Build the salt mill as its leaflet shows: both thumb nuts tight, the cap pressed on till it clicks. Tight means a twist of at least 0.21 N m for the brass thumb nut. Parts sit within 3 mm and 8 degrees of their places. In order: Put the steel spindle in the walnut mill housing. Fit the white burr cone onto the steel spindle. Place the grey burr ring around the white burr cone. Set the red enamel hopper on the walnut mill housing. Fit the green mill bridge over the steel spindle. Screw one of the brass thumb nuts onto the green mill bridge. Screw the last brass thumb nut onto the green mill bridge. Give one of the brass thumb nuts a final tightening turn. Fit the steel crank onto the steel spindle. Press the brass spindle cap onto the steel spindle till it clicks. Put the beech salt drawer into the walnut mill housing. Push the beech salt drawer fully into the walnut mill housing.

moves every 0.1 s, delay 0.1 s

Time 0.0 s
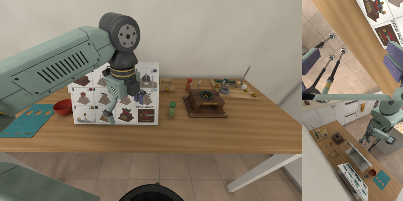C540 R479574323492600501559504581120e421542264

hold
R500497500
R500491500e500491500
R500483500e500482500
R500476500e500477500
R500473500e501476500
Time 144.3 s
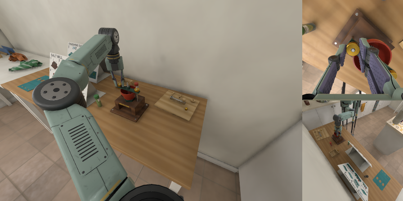C540 R454590397500600501599500516026e443550310

hold
hold
R502500500500505499500
R502500500500509499500
R502500500500511500500
R502500500500511500500
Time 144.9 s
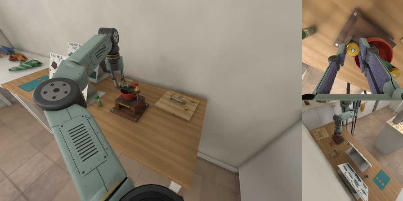C540 R454590397500600501600499508026e443551310

hold
hold
hold
R502500499500501500517
hold
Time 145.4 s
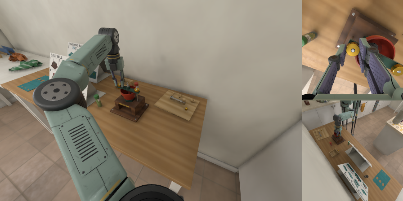C540 R454590397500600501600500500026e443551310

hold
hold
R499500500
hold
R500500500500492499500
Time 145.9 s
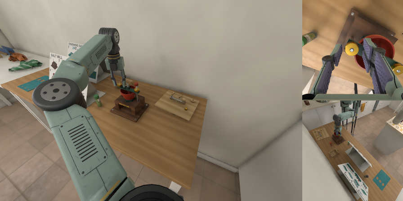C540 R455590397500600501600500499043e443551310

R500500500500478499500
R499495500499474500500
R500486500499481500500
R503479499500486500500
R506476497500485500500
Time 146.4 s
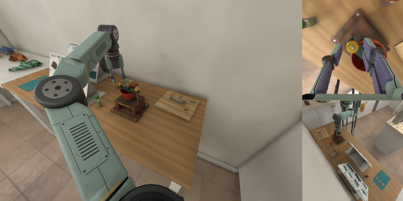C540 R455585397501600501594499534043e445548310

R510479495499484500500
R515485492499483500500
R521492490499483500500
R525496488500482500500
R527499486500482500500
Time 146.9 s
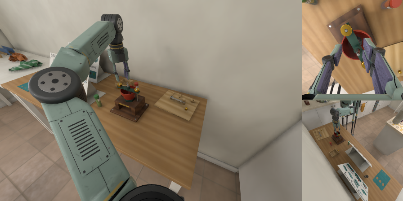C540 R464578393500600500578500562043e446542308

R527500486500482500500
R527501486499482500500
R526503487499482499500
R522506489500482499500e496500497
R517511491500482499500e494507500
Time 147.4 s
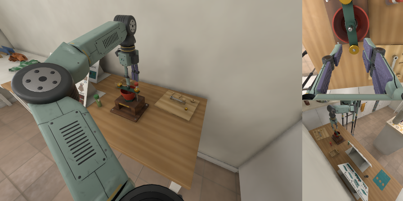C540 R478579385500600500553500585043e444539304

R511516495500484500500e493512502
R506519497500486500500
R503519499499489499500
R500516500499493499500
R500512500500497500500
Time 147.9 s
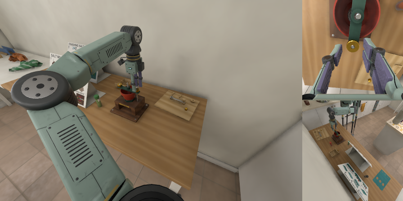C540 R481589384500600500532500595043e441544304

R500508500
R500504500
hold
hold
R500500500500499500460
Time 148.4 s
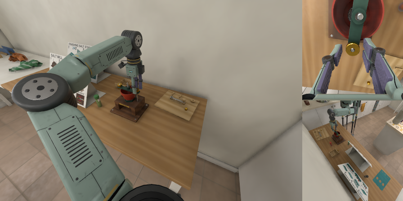C540 R481591384500600500532500595043e441545304

R500500500500499500460
R500500500500500500460
R500500500500501500463
hold
hold
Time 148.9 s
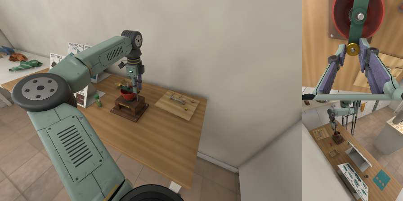C540 R481591384500600500531500595026e441545304

hold
hold
hold
hold
R500499500500513500500
R500499500500526500500
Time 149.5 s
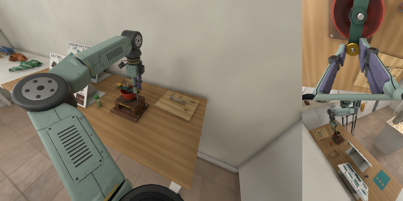C540 R481591384500600500538500593026e441545304

R501500500500532500500
R501500500500533500500
R502500499500533499500
R501500499500534499500
R501500498500534500500
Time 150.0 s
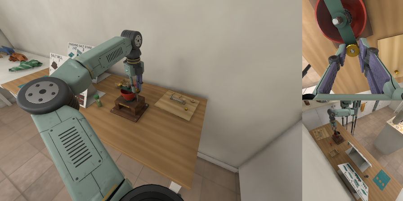C540 R481591384500600500583500556026e440548305

R501500498500534500500
R501500498499534500500
R501500498499534500500
R501500500500534500500
R501500500500532500500
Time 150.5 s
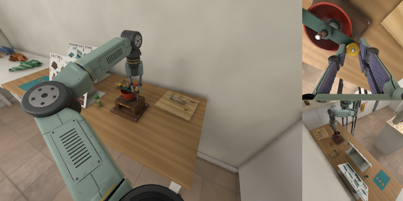C540 R481591384500600500600500499026e439552307

R501500500500520500500
R501500499
R501500499499502499500
hold
hold
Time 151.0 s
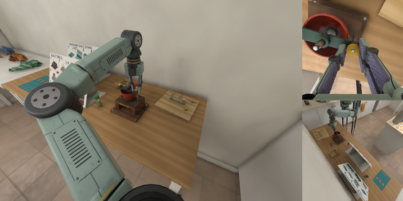C540 R481591384500600500598500480026e439553307

R501500499500504500500
R501500499500509500500
R501500499500511500500
R501500498500510500500
R501500498499506500500
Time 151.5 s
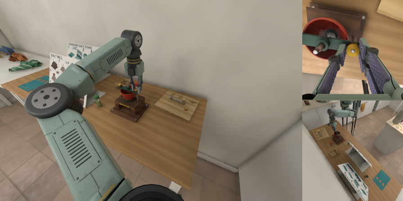C540 R481591384500600501594501467026e439553307

hold
hold
R500500498500500500515
R500500498500500500514
hold
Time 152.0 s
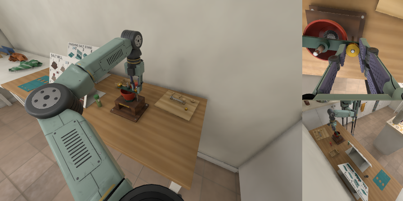C540 R481591384500600501594500465030e439553307

hold
hold
hold
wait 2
R500493500
R501484501
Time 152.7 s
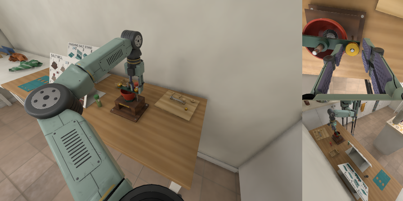C540 R481591384500600500594500465040e439553307

R503476502501499499500
R505472503502498499493
R507474506504495499500
R511477508507492499500
R514485510510490499500
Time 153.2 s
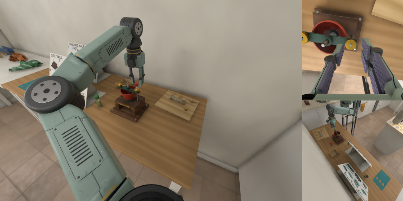C540 R484578386501600505596500471033e443546308

R516491512512488498500
R517496513513487498500
R520500514513486498500
R523504514511487497500e503502504
R525507515509486497500e506510511
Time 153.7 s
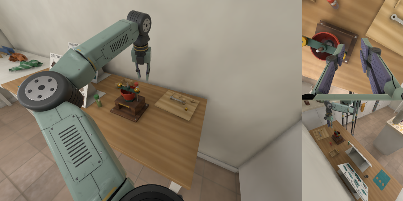C540 R493574393500596527600501494033e443545307

R524510514505485498500e511514518
R524512512501485498500
R523514510498484497500
R522514510496483497500
R523515510494484496500
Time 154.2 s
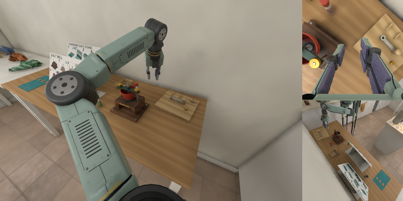C540 R506581399496595530597497523033e453548317

R524517510494484496500
R525520510494484497500
R527521510494483497500
R527521510494483496500
R527522510493483496500
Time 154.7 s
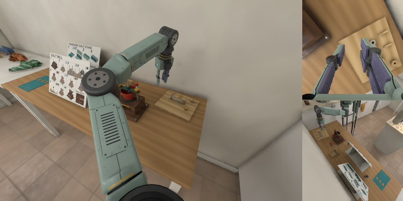C540 R520591405495599517585495553033e469552327

R527522511494484497500
R527523510494484497500
R524525509495485497500
R521527508495486497500
R517529507496489498500
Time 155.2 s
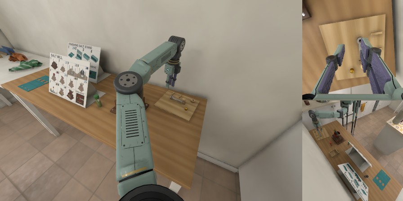C540 R534604410498600503565499576033e487560334

R513529505498493498500
R507522503500497499500
R504514502
R502507500
R500503500500500500500
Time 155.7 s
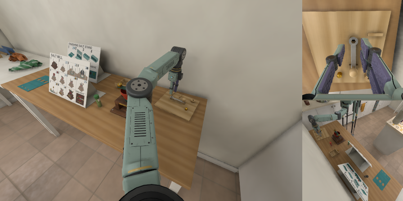C540 R539615412500600500558500582033e491566336

hold
hold
R501507500
R501515500500499500500
R501521501
